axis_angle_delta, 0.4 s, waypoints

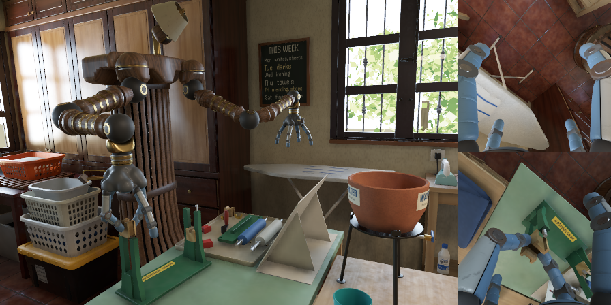R 581 -789 240, 0 -2 -100, 12 99 -1, 22, tips 0 -22 177, 116 0 177, 0 20 177, -117 0 176. L 607 564 299, 0 0 -100, 4 -100 0, 195, tips 0 110 179, 110 0 179, 0 -110 179, -110 0 179. Base. Camera 1314 -1426 596, -50 85 -17, 86 51 -4

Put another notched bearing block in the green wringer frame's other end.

right position: 0.0 0.1 -1.0; gripper: 0.8; thumb: 0.0 1.1 -0.6; index: 0.0 0.0 0.0; middle: 0.0 -1.5 -0.9; ring: 0.0 0.0 0.0
left position: 0.0 0.0 0.0
base: 0.0 0.0 0.0
